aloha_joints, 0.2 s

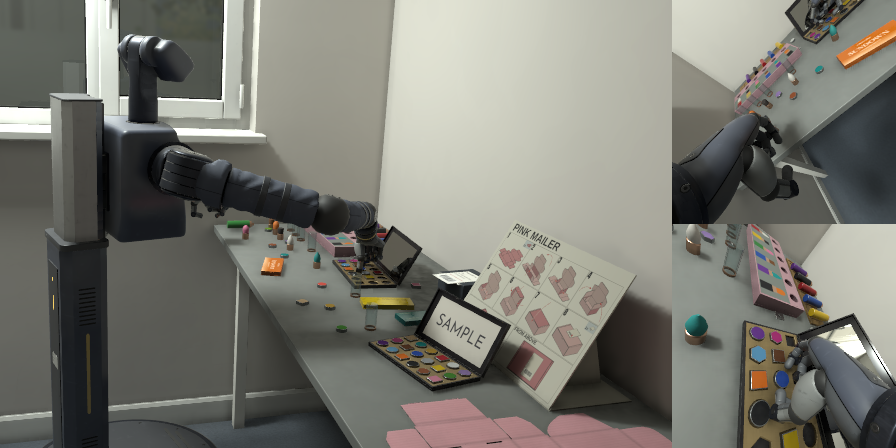R joints 75 34 -89 74 79 -40 1, 661 -123 9, 3 2 -100, 76 65 3, 20, tips 17 21 106, 18 70 108, 6 43 70, -10 40 63, -21 39 56. L joints -8 33 24 139 51 -95 -5, 383 323 80, 4 2 -100, -94 34 -3, 22, tips 16 -21 106, 17 -72 108, 6 -43 74, -9 -40 66, -21 -39 59. Torso joints 598. Base. Camera -599 -1757 659, 56 79 -24, 82 -56 6
[-0.134, 0.583, 0.423, 2.423, 0.891, -1.653, -0.087, 0.23, 0.016, -0.021, 0.106, 0.017, -0.072, 0.108, 0.006, -0.043, 0.074, -0.009, -0.040, 0.066, -0.021, -0.039, 0.059, 1.304, 0.590, -1.561, 1.295, 1.378, -0.698, 0.021, 0.21, 0.017, 0.021, 0.106, 0.018, 0.070, 0.108, 0.006, 0.043, 0.070, -0.010, 0.040, 0.063, -0.021, 0.039, 0.056, 0.598, 0.000, 0.000, 0.000]

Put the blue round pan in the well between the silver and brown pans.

[-0.134, 0.583, 0.423, 2.423, 0.891, -1.653, -0.087, 0.23, 0.016, -0.021, 0.106, 0.017, -0.072, 0.108, 0.006, -0.043, 0.074, -0.010, -0.040, 0.065, -0.022, -0.040, 0.059, 1.307, 0.592, -1.559, 1.299, 1.378, -0.702, 0.022, 0.21, 0.016, 0.021, 0.106, 0.018, 0.069, 0.108, 0.006, 0.043, 0.071, -0.010, 0.040, 0.063, -0.021, 0.039, 0.056, 0.598, 0.000, 0.000, 0.000]
